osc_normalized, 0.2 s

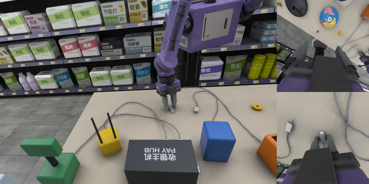R 392 -454 17, 19 -1 -98, -5 -100 0, 29. L 574 34 324, 0 0 -100, 0 -100 0, 94. Base. Camera 859 -721 478, -80 22 -57, 34 93 -12

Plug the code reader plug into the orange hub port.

[0.003, 0.001, -0.004, 0.000, 0.000, 0.000, 0.38, 0.000, 0.000, 0.000, 0.000, 0.000, 0.000, -1.00, 0.000, 0.000, 0.000]
